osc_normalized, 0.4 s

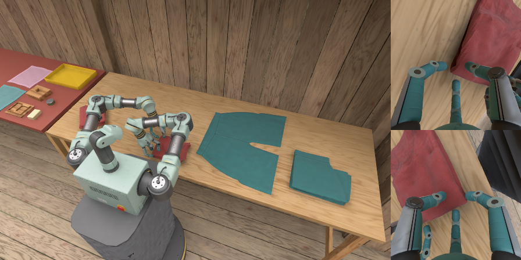R 353 18 48, 9 -32 -94, -48 82 -32, 43, tips 0 -29 147, 26 15 147, -26 15 147. L 489 32 47, -10 -31 -95, -48 -82 32, 42, tips 0 29 147, 25 -14 147, -25 -14 147. Base. Camera -394 -577 1226, 62 26 -74, 36 -93 -3

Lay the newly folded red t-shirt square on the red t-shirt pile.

[-0.006, 0.012, -0.105, 0.006, -0.009, -0.001, 0.39, 0.000, 0.000, 0.000, 0.000, 0.000, 0.000, 0.000, 0.000, 0.000, -0.020, 0.000, -0.100, -0.008, 0.021, -0.014, 0.41, 0.000, 0.000, 0.000, 0.000, 0.000, 0.000, 0.000, 0.000, 0.000, 0.000, 0.000, 0.000]
